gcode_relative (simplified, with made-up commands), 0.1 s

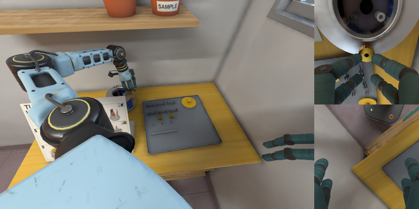R 402 -98 1161, 0 0 -100, -29 96 0, 112, tips 19 -66 131, 19 66 131, -19 66 131, -19 -66 131. L 345 576 964, 13 -12 -98, 66 75 0, 13, tips 18 15 132, 19 -14 131, -19 -14 131, -19 15 131. Base. Head 49 50. Camera 102 61 1467, 42 49 -77, 76 -65 0

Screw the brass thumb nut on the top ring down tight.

T2 G91 G1 X-0.1 Y3.4 Z-0.4 A-0.1 B1.4 C11.8 S13.4
